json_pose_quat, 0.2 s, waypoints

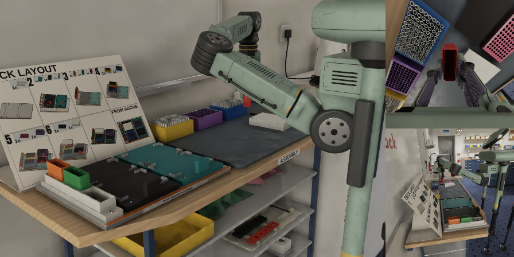R 659 -241 102, 1 -1 -100, -82 -57 0, 25. Base. Camera -168 905 403, 66 -69 -29, -73 -69 -2
{"arm": {"position": [0.659, -0.241, 0.102], "rotation": [0.002, 0.886, -0.464, 0.004], "gripper": 0.025}, "base": [0.000, 0.000, 0.000]}

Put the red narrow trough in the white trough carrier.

{"arm": {"position": [0.648, -0.199, 0.141], "rotation": [0.001, 0.892, -0.451, 0.002], "gripper": 0.015}}
